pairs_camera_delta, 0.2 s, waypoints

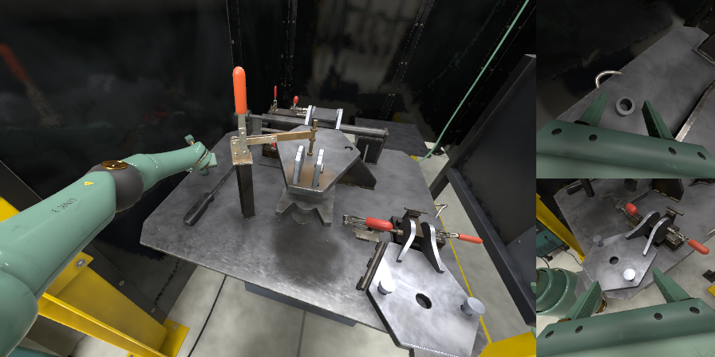R 491 237 363, -53 18 83, 69 -48 55, 90. L -271 -50 849, -21 10 97, 95 -20 23, 60. Base. Head 17 41. Camera 565, 0 -75 -66

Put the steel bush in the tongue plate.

R: position x=+0 y=+0 z=+0 | L: position x=+0 y=-1 z=+0 rotation rx=+0.1 ry=+0.0 rz=+0.1 grip=-40 | base forward=+0 left=+0 turn_left=+0.0 | head pan=-0.1 tilt=+0.0
